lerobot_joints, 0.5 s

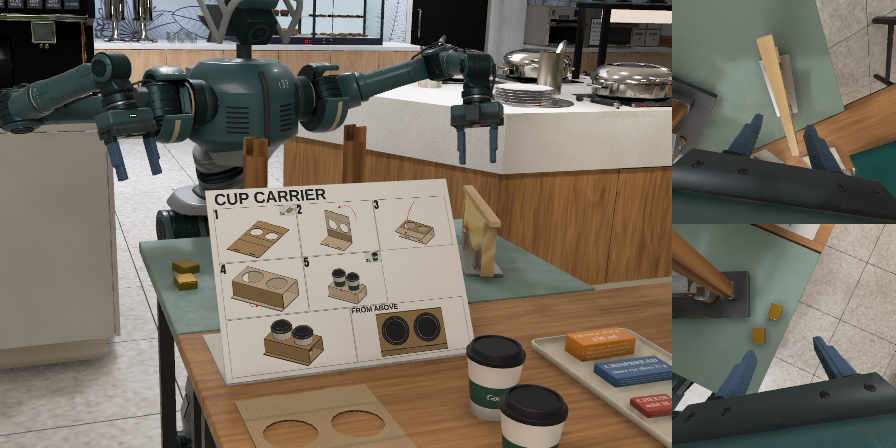R joints 112 94 -88 124 -82 90 5, 366 -384 221, 34 12 -93, 42 -90 4, 78. L joints 128 59 -121 90 108 -73 -29, 533 337 223, 30 -15 -94, 80 58 16, 58. Torso joints 308. Base. Camera 1907 -880 572, -82 51 -27, 52 85 3
{"right_j1.pos": 112.2, "right_j2.pos": 94.1, "right_j3.pos": -87.9, "right_j4.pos": 123.6, "right_j5.pos": -81.7, "right_j6.pos": 89.9, "right_j7.pos": 5.5, "right_grip.pos": 71, "left_j1.pos": 127.6, "left_j2.pos": 58.7, "left_j3.pos": -121.1, "left_j4.pos": 90.2, "left_j5.pos": 108.3, "left_j6.pos": -72.7, "left_j7.pos": -28.9, "left_grip.pos": 52, "t1.pos": 308.2, "forward.pos": 0.0, "left.pos": 0.0, "turn_left.pos": 0.0}

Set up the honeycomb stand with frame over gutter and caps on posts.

{"right_j1.pos": 111.2, "right_j2.pos": 96.2, "right_j3.pos": -88.9, "right_j4.pos": 117.8, "right_j5.pos": -85.5, "right_j6.pos": 86.5, "right_j7.pos": 9.5, "right_grip.pos": 71, "left_j1.pos": 125.3, "left_j2.pos": 55.1, "left_j3.pos": -123.1, "left_j4.pos": 86.8, "left_j5.pos": 111.5, "left_j6.pos": -64.5, "left_j7.pos": -6.8, "left_grip.pos": 52, "t1.pos": 308.0, "forward.pos": 0.1, "left.pos": -0.1, "turn_left.pos": 0.0}
